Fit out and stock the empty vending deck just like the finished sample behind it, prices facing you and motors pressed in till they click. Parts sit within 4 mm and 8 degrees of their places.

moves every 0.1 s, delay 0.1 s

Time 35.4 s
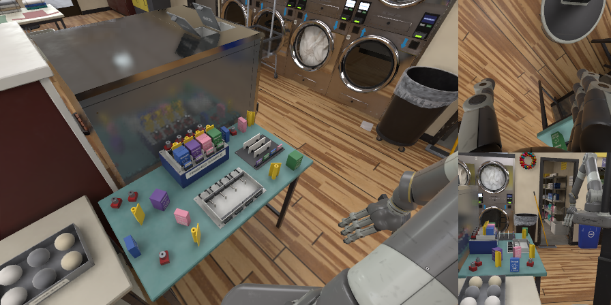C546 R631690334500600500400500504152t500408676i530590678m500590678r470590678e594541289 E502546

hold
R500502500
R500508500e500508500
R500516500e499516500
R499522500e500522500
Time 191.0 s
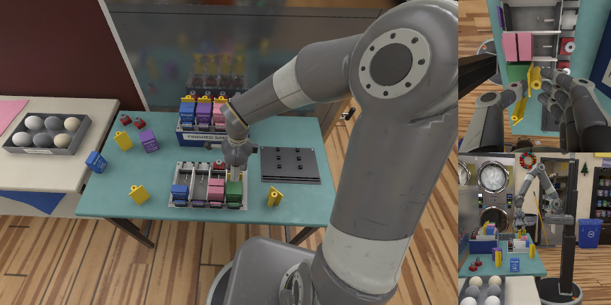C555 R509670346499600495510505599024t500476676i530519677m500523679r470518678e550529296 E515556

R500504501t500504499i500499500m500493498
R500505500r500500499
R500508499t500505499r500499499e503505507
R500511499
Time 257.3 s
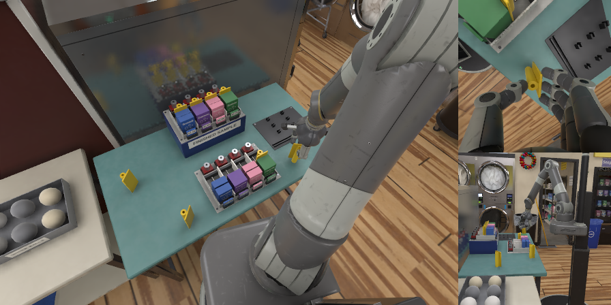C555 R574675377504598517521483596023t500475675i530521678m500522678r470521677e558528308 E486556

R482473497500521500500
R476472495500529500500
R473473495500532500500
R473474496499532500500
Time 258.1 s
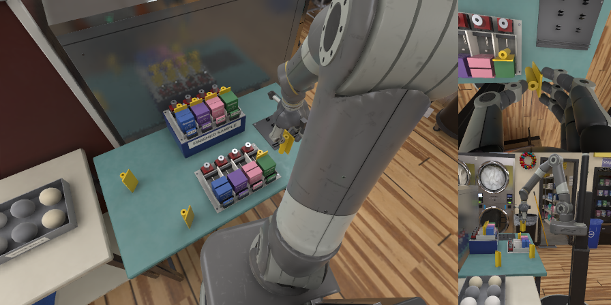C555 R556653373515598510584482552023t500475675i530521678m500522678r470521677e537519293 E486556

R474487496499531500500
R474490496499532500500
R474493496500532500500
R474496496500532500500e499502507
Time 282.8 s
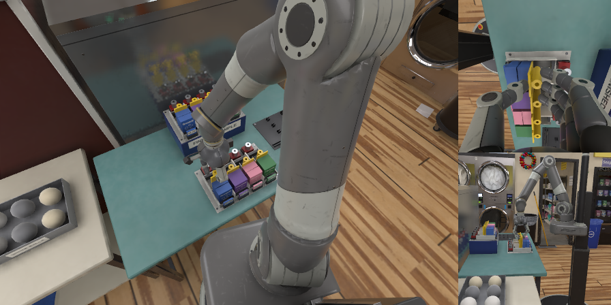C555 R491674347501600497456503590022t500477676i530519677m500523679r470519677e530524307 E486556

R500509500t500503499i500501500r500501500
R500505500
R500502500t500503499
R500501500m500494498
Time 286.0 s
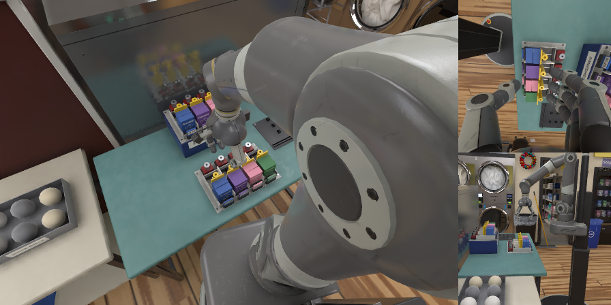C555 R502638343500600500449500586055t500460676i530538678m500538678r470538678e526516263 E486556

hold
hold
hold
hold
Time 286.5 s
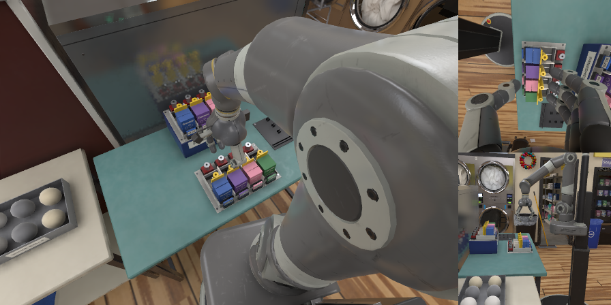C555 R502638343500600500449500586055t500460676i530538678m500538678r470538678e526516263 E486556

done
